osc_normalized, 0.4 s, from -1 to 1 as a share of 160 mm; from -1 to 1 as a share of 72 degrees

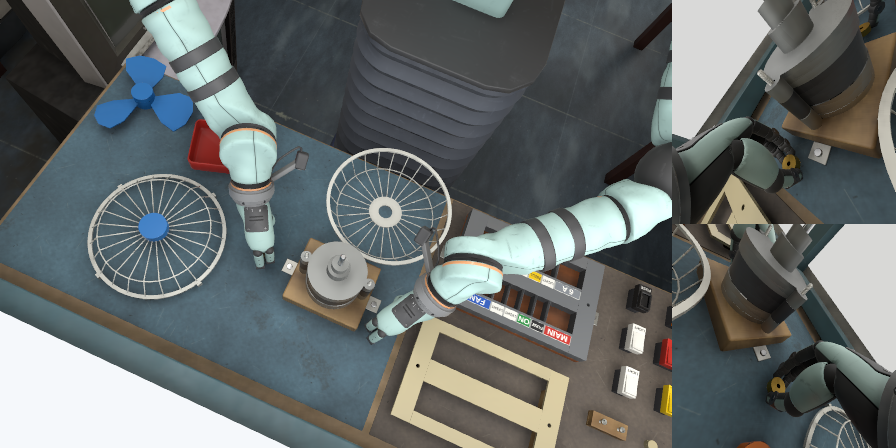R 504 -145 15, 0 0 -100, 89 46 0, 14, tips 13 26 104, 20 54 105, 6 52 105. L 539 84 15, 0 0 -100, -87 49 0, 15, tips 13 -25 104, 20 -53 105, 5 -52 105. Base. Camera 714 -15 756, -38 -5 -93, -38 92 11

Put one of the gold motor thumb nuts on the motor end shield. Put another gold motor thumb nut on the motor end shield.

[0.001, -0.029, 0.383, 0.000, 0.000, 0.000, 0.99, 0.000, 0.000, 0.000, -0.001, -0.006, 0.002, 0.001, -0.008, -0.007, 0.000, 0.028, 0.344, 0.000, 0.000, 0.000, 0.99, 0.000, 0.000, 0.000, 0.000, 0.000, 0.000, 0.001, 0.009, -0.003, 0.000, 0.000, 0.000]
